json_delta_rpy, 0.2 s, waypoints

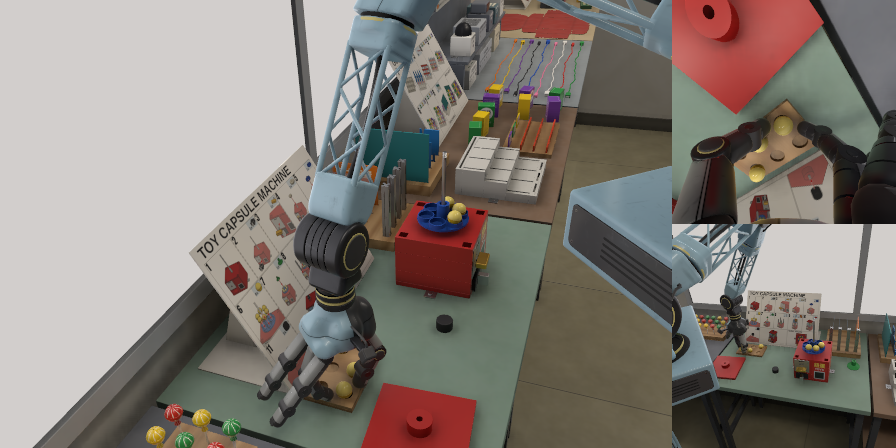R 356 476 36, 0 0 -100, -11 99 0, 35, tips 0 -30 176, 30 125 157, 0 28 178, -30 125 157. Camera -342 672 785, 82 -24 -52, -32 -94 -7

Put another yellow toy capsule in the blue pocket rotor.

{"arm": {"position": {"x": 0.2, "y": 0.3, "z": -0.2}, "rotation": {"roll": 0.1, "pitch": 0.0, "yaw": 0.0}, "grip": 0.13, "thumb": {"thumb_x": 0.0, "thumb_y": 6.6, "thumb_z": 0.0}, "index": {"index_x": 0.0, "index_y": 0.4, "index_z": -0.3}, "middle": {"middle_x": 0.0, "middle_y": -9.2, "middle_z": 0.0}, "ring": {"ring_x": 0.0, "ring_y": -0.1, "ring_z": 0.1}}}
